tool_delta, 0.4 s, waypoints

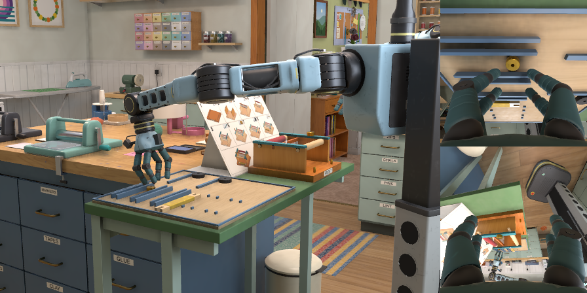R 493 246 2010, -34 88 -34, 71 0 -71, 112, tips 19 -66 131, 19 66 131, -19 66 131, -19 -66 131. L -189 383 1556, 21 97 -14, 55 0 83, 41, tips 19 29 131, 19 -29 131, -19 -29 131, -19 29 131. Base. Camera 435, 0 18 98, 100 0 0

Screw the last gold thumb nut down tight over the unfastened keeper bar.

Rt500500500i500500500r500500500 L505501522500500500501t500500500i500500500m500500500r500500500 B500500500
